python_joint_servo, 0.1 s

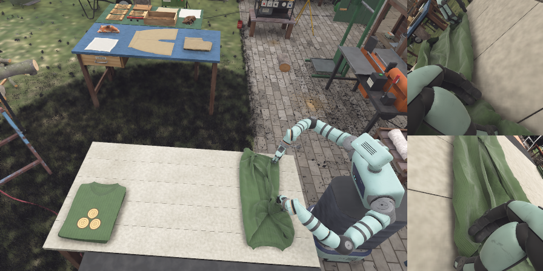R joints 78 70 -41 105 104 -78 28, 609 -182 17, 0 0 -100, 70 71 0, 32, tips 13 18 104, 18 63 105, 3 63 105. L joints 85 57 -40 81 129 -94 -12, 637 163 25, 0 0 -100, -18 98 0, 41, tips 13 -13 104, 18 -66 105, 4 -66 105. Torso joints 75. Base. Camera 1108 909 1372, 1 -69 -73, -100 -6 4
right.servo_j([1.365, 1.213, -0.720, 1.835, 1.820, -1.359, 0.487])
right.gripper.move(0.032)
right.move_thumb(0.013, 0.018, 0.104)
right.move_index(0.018, 0.063, 0.105)
right.move_middle(0.003, 0.063, 0.105)
left.servo_j([1.485, 1.000, -0.702, 1.421, 2.256, -1.644, -0.216])
left.gripper.move(0.041)
left.move_thumb(0.013, -0.013, 0.104)
left.move_index(0.018, -0.066, 0.105)
left.move_middle(0.004, -0.066, 0.105)
torso.move(0.075)
base.move(0.000, 0.000, 0.000)

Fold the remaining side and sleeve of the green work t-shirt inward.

right.servo_j([1.362, 1.210, -0.723, 1.835, 1.817, -1.359, 0.488])
right.gripper.move(0.007)
right.move_thumb(0.014, 0.038, 0.099)
right.move_index(0.017, 0.050, 0.102)
right.move_middle(0.003, 0.056, 0.103)
left.servo_j([1.486, 0.999, -0.702, 1.420, 2.256, -1.645, -0.216])
left.gripper.move(0.040)
left.move_thumb(0.012, -0.014, 0.104)
